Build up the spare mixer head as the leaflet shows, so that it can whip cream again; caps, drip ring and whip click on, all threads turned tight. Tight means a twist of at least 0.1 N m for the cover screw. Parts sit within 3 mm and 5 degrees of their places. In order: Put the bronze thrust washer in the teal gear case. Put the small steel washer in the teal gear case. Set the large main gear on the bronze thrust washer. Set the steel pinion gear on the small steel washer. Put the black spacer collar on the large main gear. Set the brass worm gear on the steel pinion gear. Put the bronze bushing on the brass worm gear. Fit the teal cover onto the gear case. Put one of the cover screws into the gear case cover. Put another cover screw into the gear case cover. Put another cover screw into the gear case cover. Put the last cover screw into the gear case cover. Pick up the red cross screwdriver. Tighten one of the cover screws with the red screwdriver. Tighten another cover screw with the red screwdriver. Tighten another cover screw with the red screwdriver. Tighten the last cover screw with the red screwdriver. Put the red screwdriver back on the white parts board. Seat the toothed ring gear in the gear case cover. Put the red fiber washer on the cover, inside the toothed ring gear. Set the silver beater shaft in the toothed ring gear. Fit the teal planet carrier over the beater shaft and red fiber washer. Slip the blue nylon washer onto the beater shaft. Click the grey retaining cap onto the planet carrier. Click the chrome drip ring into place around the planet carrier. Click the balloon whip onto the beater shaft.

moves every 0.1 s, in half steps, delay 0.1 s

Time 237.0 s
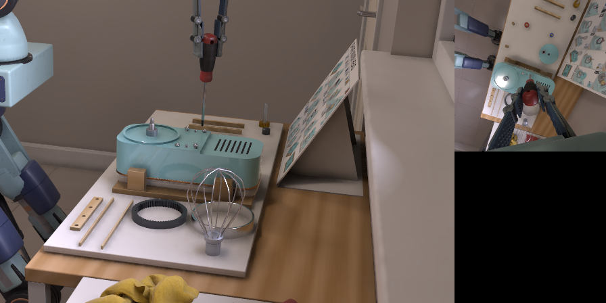C521 R494584624500600500584500553031e416485647

R500500502500398500500
R502500502500396500500
R502500502500396500500e501500496
R502500502502396500500
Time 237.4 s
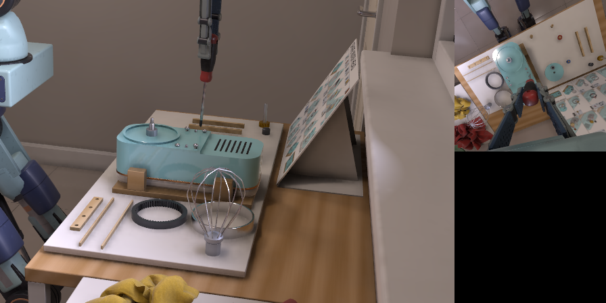C521 R494584625500600500522500598031e416484645

R503500503502396500500
R502500500500396500500
R500500500500396498500
R500498502502396498500
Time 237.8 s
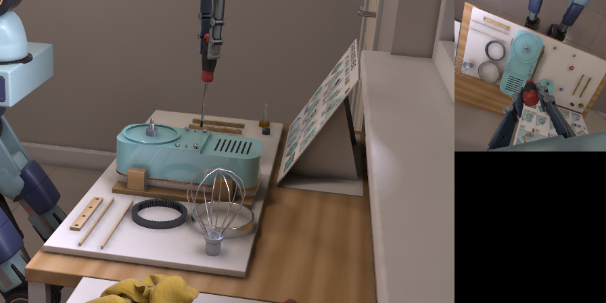C521 R495584625500600500446500584031e416485643

R502498502502396500500
R502500502500396500500
R502500502500404500500
R500500500500442498500
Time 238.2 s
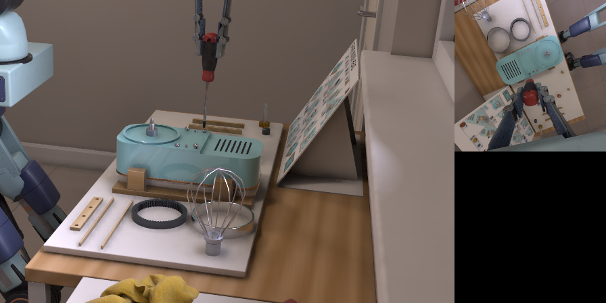C521 R495584625500600500402500520031e415484640

R500500500500480500500
hold
R500500500500500500500
hold
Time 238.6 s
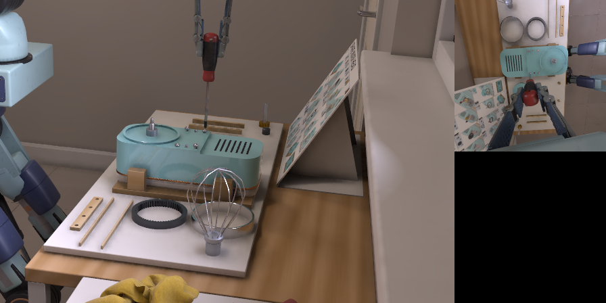C521 R496584625500600500400500494031e415485639

hold
R500504500
R498510498
R498516498
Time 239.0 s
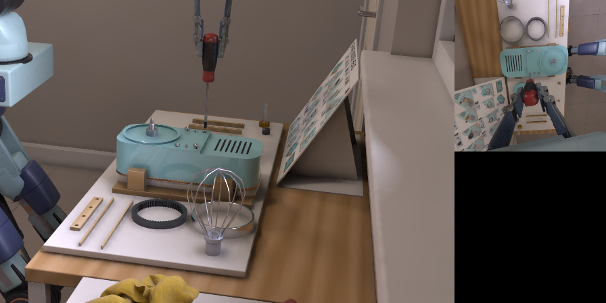C521 R495585625500600500400500494031e415485639

R500516500500504500500
R502516500500522500500
R504514499500544500500
R504512499500554500500
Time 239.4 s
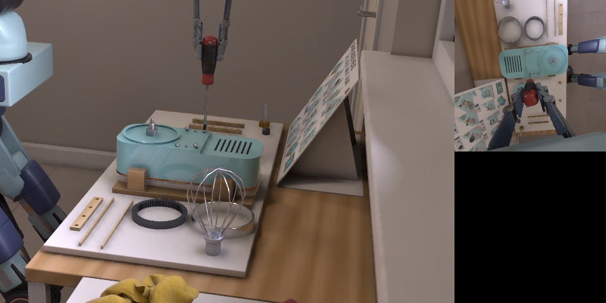C521 R495586625500600500400500501031e416485639

R504510499500554500500
R503508497500554500500
R503508497500554500500
R503508497500556500500
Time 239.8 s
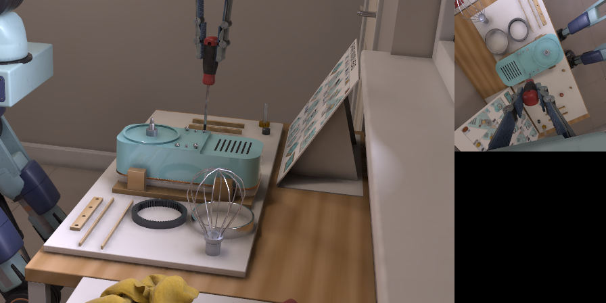C521 R496586625500600500408500540031e417485640

R503508497498556500500
R503508497498556500500
R501508496500554500500
R501508496500554500500
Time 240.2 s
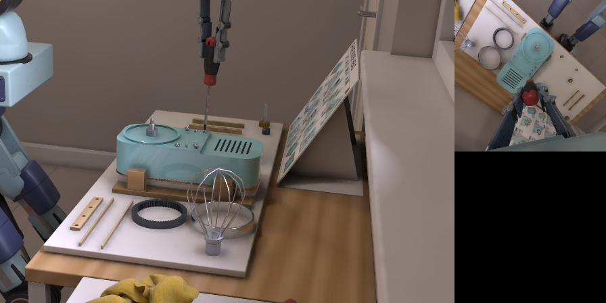C521 R497586624500600500432500574031e418485641

R501508496498556500500
R501508496498556500500
R501508496498556500500
R499508494498554500500
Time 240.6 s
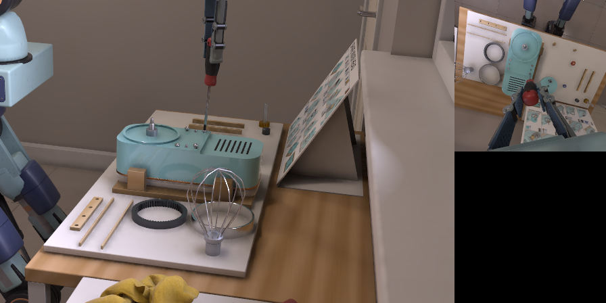C521 R497586624500600501468500595031e418486642

R499508496498554500500
R499508496498554500500
R499508496498556500500
R499508496498556500500
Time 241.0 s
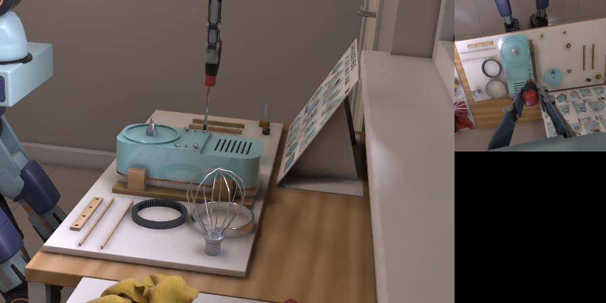C521 R497586623500600501508499600031e418486644

R497508497498556500500
R497508497498554500500
R497508497498554500500
R497508497498554500500
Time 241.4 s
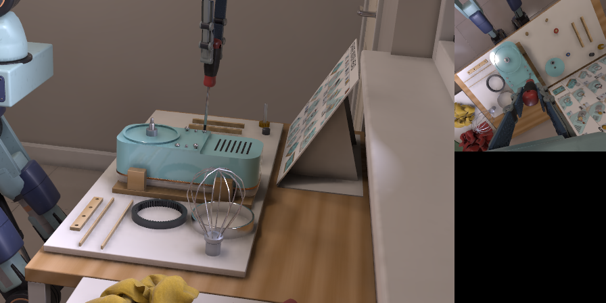C521 R496586622501600501547499588031e418486645

R497508497498556500500
R497510497498556500500
R497508497498556500500
R498508498498556500500
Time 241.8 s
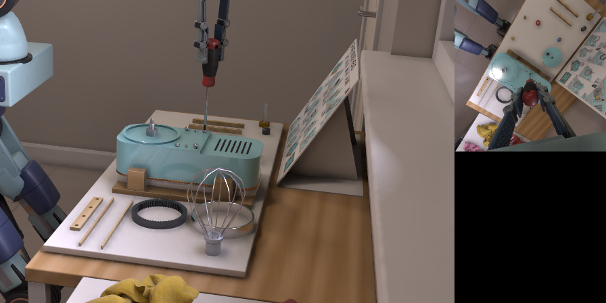C521 R496586622501600501579499562031e418486646

R498508498498554500500
R498510498498554500500
R496508499498556500500
R496508501498556500500
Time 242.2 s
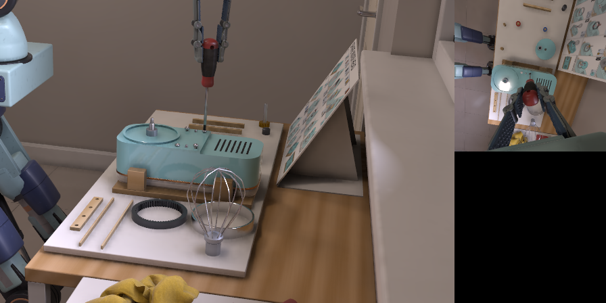C521 R495586621501600501597499525031e418486648

R498508500498554500500
R498508500498554500500
R498508500498556500500
R496508501498556500500
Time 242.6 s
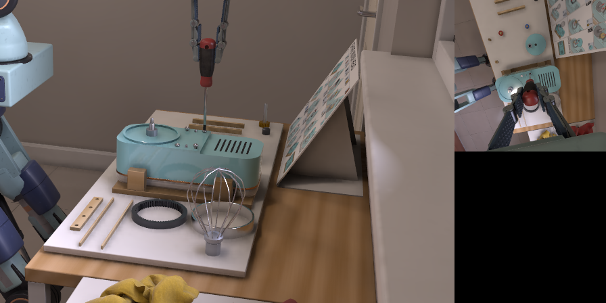C521 R494586621501600501599500484031e418486650

R498508500498556500500
R498508502498554500500
R498508502498554500500
R498508502498554500500
